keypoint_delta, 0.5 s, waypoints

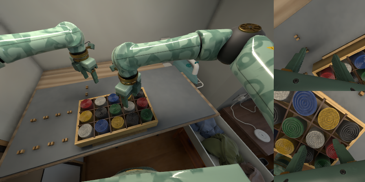R -29 374 269, 0 100 -1, 49 0 87, 63. L -239 360 393, 0 100 0, 87 0 -49, 63. Base. Camera 491, 0 76 65, 100 0 0

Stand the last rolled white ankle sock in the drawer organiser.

R608459545495498492503500507 L501500501499500498499500498 B500500500
